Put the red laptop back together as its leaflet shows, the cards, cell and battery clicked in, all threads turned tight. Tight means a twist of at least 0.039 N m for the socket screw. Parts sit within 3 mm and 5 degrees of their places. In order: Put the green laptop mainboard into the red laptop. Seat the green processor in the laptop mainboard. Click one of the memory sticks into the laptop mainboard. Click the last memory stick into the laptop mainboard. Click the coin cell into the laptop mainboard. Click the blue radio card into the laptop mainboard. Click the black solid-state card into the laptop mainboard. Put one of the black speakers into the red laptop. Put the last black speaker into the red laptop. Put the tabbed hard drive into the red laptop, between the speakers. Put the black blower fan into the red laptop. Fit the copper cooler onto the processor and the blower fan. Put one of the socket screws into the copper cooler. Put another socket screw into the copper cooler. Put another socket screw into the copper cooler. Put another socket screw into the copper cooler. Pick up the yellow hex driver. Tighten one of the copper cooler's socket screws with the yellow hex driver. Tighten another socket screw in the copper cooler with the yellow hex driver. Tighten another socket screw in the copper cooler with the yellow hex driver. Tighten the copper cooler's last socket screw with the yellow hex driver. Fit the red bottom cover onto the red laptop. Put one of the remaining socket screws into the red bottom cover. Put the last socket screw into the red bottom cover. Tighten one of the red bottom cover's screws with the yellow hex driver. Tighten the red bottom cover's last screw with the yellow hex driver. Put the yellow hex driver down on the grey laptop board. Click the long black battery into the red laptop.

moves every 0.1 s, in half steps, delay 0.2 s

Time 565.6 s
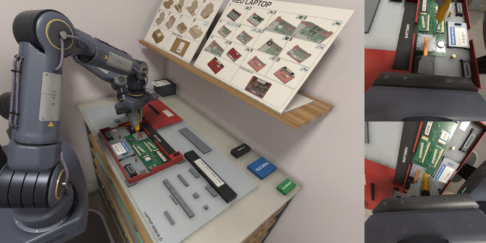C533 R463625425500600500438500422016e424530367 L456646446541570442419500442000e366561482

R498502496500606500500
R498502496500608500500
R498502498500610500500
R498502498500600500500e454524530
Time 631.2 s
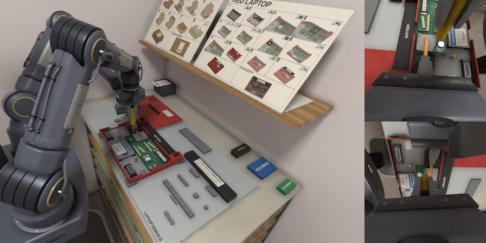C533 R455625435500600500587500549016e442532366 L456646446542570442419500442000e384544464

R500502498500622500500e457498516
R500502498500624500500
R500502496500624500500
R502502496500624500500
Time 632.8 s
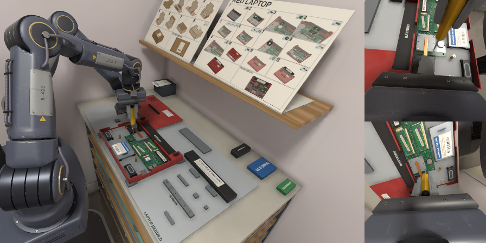C533 R456625435500600501402500479016e409538378 L456646446542570442419500442000e384544464

R498500498498574498500
R498498498500526498500
R500496496500484500500
R500492496500452500500
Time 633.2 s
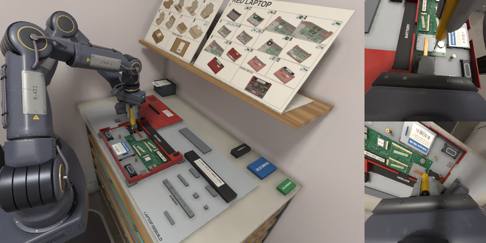C533 R455625435500600500410500543016e403542381 L456646446542570442419500442000e384544464

R502492496500420500500
R502494498500394500500
R502496500500382500500
R500496500500380500500
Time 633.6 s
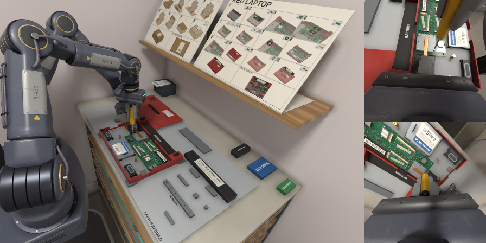C533 R456624435500600500400500502016e409538378 L456646446542570442419500442000e384544464

R500498500500380500500e539484483
R502498498500378500500
R502498498500378500500
R500498498500382500500
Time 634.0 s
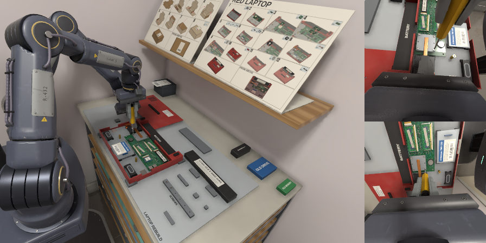C533 R456624435500600500434500425016e417534374 L456646446541570442419500442000e384544464

R500500500500380500500
R500500500500382500500
R500498500500380500500e537496489
R498498498500380500500
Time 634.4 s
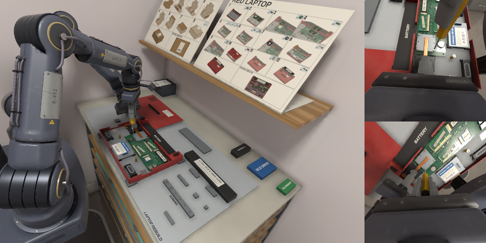C533 R456624435500600500514500401016e427532370 L456646446541570442419500442000e384544464

R498498498500380500500
R498498498500380500500
R498498498500378500500
R498498498500380500500
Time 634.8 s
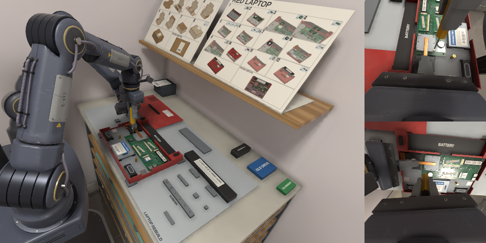C533 R456624436500600500585500447016e435531368 L456646446541570442419500442000e384544464

R498500498500380500500
R498500498500378498500e530506494
R498498496500380498500
R496498496500380500500
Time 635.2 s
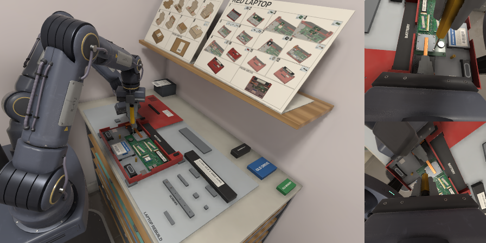C533 R456624436500600500595500531016e442532365 L456646446541570442419500442000e384544464

R498498496500378500500
R500500496500380500500
R500500496500380500500
R500502496500386500500
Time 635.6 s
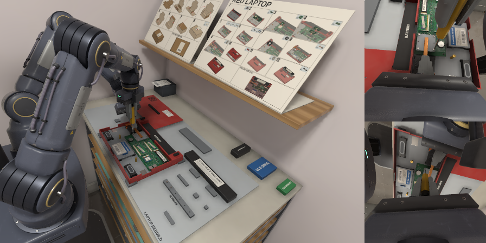C533 R455624435500600500539500592016e449534363 L456646446541570442419500442000e384544464

R500504498500430500500
R498508498500470500500
R498506498
hold
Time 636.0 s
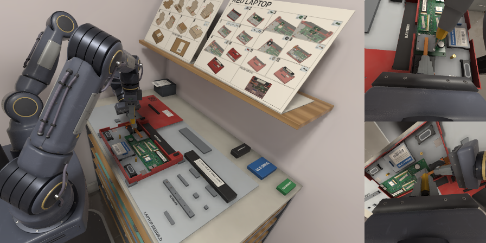C533 R455624435500600500476500597016e454535363 L456646446541570442419500442000e384544464

hold
R500502498500546500500e482494505
R500502498500594500500
R500502500500618500500
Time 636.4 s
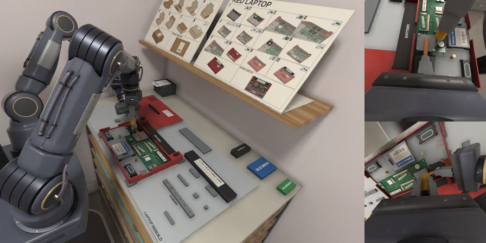C533 R455625435500600500477500597016e453535363 L456646446541570442419500442000e384544464

R500502500500616500500
R500502498500618500500
R500502498500618500500
R502502498500618500500
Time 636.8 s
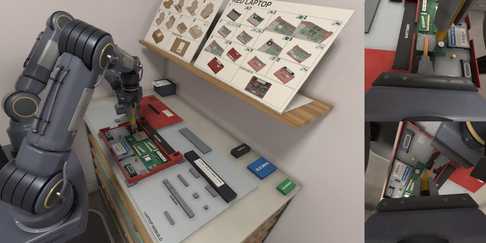C533 R455625435500600500554500584016e446533365 L456646446542570442419500442000e384544464

R502502498500618500500e461496513
R502502498500620500500
R502502498500616500500
R502502496500618500500
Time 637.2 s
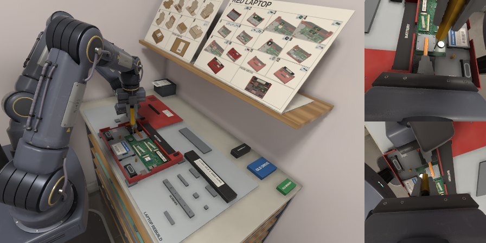C533 R456625436500600500599500517016e439532367 L456646446542570442419500442000e384544464

R502502496500620500500
R500502496500620500500e455500516
R500502496500620500500
R500502496500618500500
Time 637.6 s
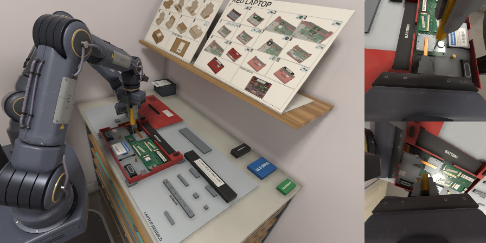C533 R456625436500600500579500438016e432532369 L456646446542570442419500442000e384544464

R500502496500618500500
R499502494500618500500
R499502494500618500500
R499502494500616500500e454514520
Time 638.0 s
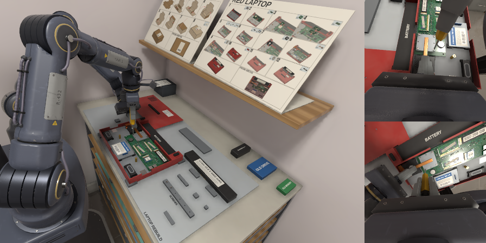C533 R456625435500600500508500400016e423533372 L456646446541570442419500442000e384544464

R498502496500618500500
R498502496500618500500
R498502496500616500500
R498502496500618500500
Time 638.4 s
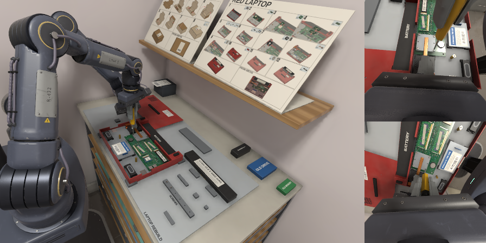C533 R456625435500600500431500427016e414535375 L456646446542570442419500442000e384544464

R498502496500618500500
R498502496500618500500
R498502498498612500500e458530528
R498502498498572500500
